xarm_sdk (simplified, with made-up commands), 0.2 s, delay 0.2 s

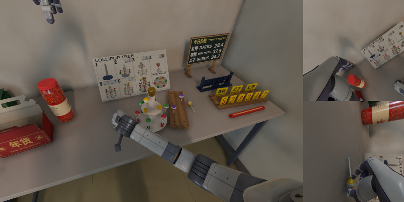R 651 -53 19, 46 -45 -76, 70 71 0, 12, tips 15 26 124, 15 63 125, 7 44 71, -10 40 63, -21 39 57. L 623 80 547, 0 0 -100, -100 0 0, 96, tips 15 12 123, 21 -106 124, 4 -106 125, -13 -107 122, -28 -104 102. Base. Head -18 42. Camera 129 -26 631, 70 -23 -67, -31 -95 0
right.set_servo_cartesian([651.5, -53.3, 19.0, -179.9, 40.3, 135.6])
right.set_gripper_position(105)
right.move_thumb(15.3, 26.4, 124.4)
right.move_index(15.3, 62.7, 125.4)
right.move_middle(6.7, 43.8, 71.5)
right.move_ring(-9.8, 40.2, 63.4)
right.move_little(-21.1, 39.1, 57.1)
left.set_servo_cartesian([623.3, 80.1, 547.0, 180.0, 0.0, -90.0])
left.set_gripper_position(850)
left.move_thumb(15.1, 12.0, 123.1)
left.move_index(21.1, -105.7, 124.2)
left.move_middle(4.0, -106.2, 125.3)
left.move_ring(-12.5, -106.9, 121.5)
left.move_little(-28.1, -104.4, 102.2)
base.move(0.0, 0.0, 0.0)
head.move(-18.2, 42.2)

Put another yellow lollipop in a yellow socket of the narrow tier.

right.set_servo_cartesian([649.3, -53.0, 80.4, -169.4, 43.5, 139.6])
right.set_gripper_position(0)
right.move_thumb(16.4, 35.9, 122.2)
right.move_index(16.7, 53.9, 122.9)
right.move_middle(6.7, 43.9, 67.2)
right.move_ring(-9.7, 40.1, 59.5)
right.move_little(-20.6, 40.1, 54.2)
left.set_servo_cartesian([623.4, 80.0, 547.1, 180.0, 0.0, -90.0])
base.move(-0.2, 0.0, 0.0)
